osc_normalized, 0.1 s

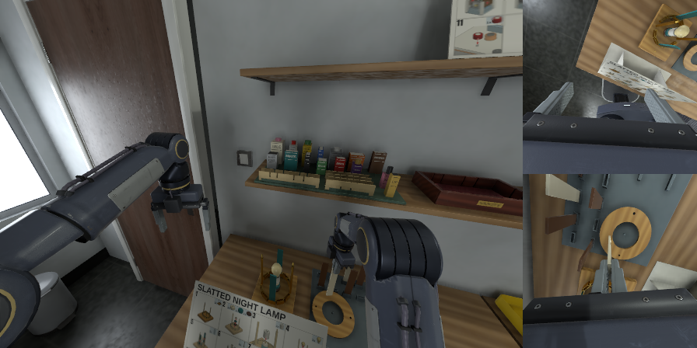R 513 -317 976, 1 0 -100, -100 0 -1, 4. L 457 186 1260, 0 0 -100, 0 -100 0, 110. Base. Camera 65 -5 1592, 91 -5 -41, -5 -100 0

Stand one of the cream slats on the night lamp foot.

[-0.036, 0.060, 0.017, 0.000, -0.005, 0.115, 1.00, 0.000, 0.000, 0.000, 0.000, 0.000, 0.000, -1.00, 0.000, 0.000, 0.000]
